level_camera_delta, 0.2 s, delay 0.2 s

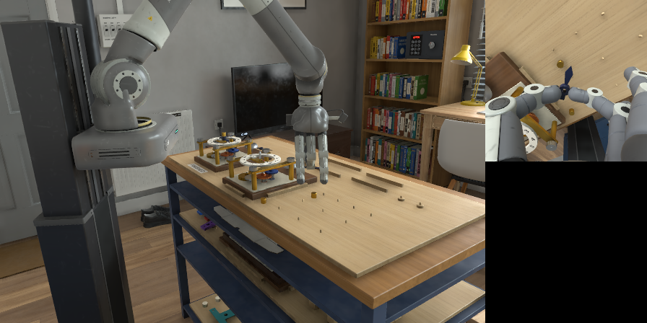R 175 346 1036, 0 100 0, -10 0 -100, 9, tips 0 -19 159, 30 96 176, 0 13 160, -30 105 172. Base. Camera 461, -1 30 95, 100 5 0

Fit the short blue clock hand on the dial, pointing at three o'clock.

R419476580500551501491t500510495i500501500m500486492r500504498 B500500500
